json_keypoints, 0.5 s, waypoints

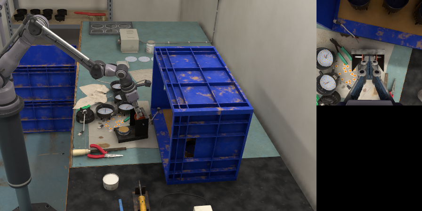R 599 -84 125, 33 6 -94, 18 -98 0, 0. Camera 436 -1447 1086, 15 82 -55, 99 -14 6
{"arm": {"points": [559.0, -91.3, 237.9, 596.8, -74.4, 124.8, 600.5, -94.0, 124.9]}}

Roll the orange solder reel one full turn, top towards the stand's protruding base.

{"arm": {"points": [548.1, -93.3, 227.9, 586.2, -76.3, 114.9, 589.8, -95.9, 115.0]}}
